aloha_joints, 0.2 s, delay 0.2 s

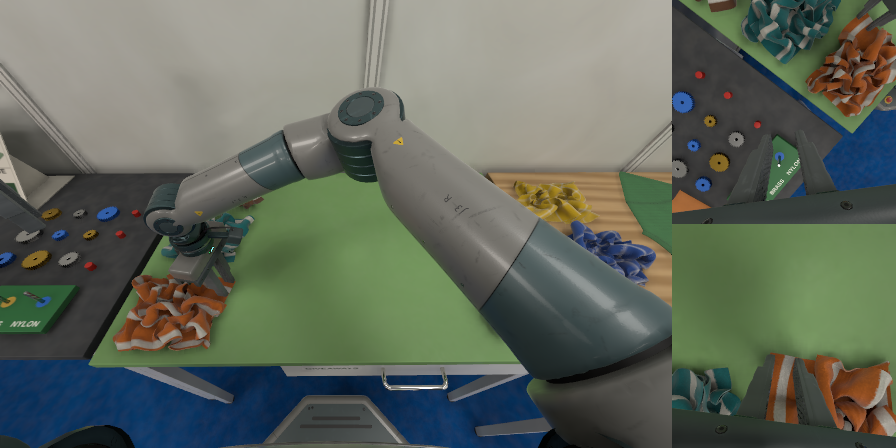R joints 96 -23 -110 81 -80 69 20, 426 274 814, 0 0 -100, -99 16 0, 25. L joints 110 85 -90 107 97 -108 -21, 446 571 1028, 0 0 -100, -69 -72 0, 31. Torso joints 644. Base. Head 0 48. Camera 133 4 1367, 67 0 -75, 0 -100 0
[1.913, 1.482, -1.577, 1.869, 1.694, -1.879, -0.363, 0.24, 1.683, -0.398, -1.921, 1.416, -1.400, 1.199, 0.355, 0.20, 0.644, 0.000, 0.000, 0.000, 0.001, 0.838]

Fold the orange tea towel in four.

[1.912, 1.481, -1.577, 1.868, 1.694, -1.879, -0.364, 0.24, 1.683, -0.400, -1.927, 1.417, -1.406, 1.196, 0.359, 0.14, 0.643, 0.000, 0.000, 0.000, 0.001, 0.838]
